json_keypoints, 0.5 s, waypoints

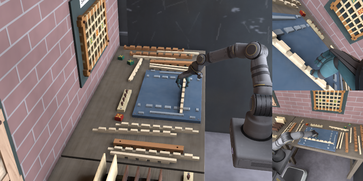R 434 -357 51, -1 -6 -100, 100 -7 0, 20, tips 13 23 104, 17 56 105, 3 55 105. Base. Camera 409 1294 1072, 16 -83 -54, -99 -17 -2
{"arm": {"points": [435.1, -349.4, 170.7, 414.4, -355.1, 51.0, 454.4, -358.0, 50.9], "thumb": [12.6, 22.9, 104.4], "index": [17.5, 55.8, 105.1], "middle": [3.4, 55.4, 104.9]}, "base": [0.0, 0.0, 0.000]}

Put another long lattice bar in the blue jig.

{"arm": {"points": [484.5, -224.6, 178.1, 465.6, -215.3, 58.3, 497.6, -239.7, 58.1], "thumb": [12.5, 22.9, 104.4], "index": [17.4, 55.8, 105.1], "middle": [3.4, 55.5, 104.9]}, "base": [0.0, -0.1, 0.000]}
